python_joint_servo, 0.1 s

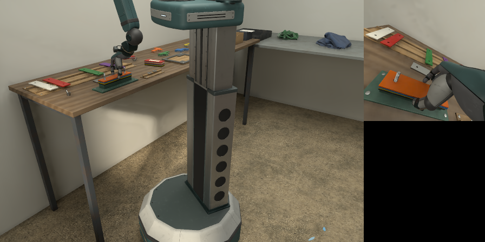R joints 62 70 130 -60 18, 260 -321 903, 21 2 -98, 24 -97 3, 31, tips 15 15 124, 15 79 125, 6 43 69. Torso joints 881. Base. Camera 521 1060 1325, -37 -81 -45, -91 41 -1
arm.servo_j([1.079, 1.218, 2.267, -1.049, 0.320])
arm.gripper.move(0.031)
arm.move_thumb(0.015, 0.015, 0.124)
arm.move_index(0.015, 0.079, 0.125)
arm.move_middle(0.006, 0.043, 0.069)
torso.move(0.881)
base.move(0.000, 0.000, 0.000)

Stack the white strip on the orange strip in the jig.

arm.servo_j([1.078, 1.215, 2.269, -1.047, 0.314])
arm.gripper.move(0.032)
arm.move_thumb(0.015, 0.013, 0.124)
arm.move_index(0.015, 0.080, 0.125)
arm.move_middle(0.006, 0.043, 0.074)
base.move(0.000, 0.000, -0.001)
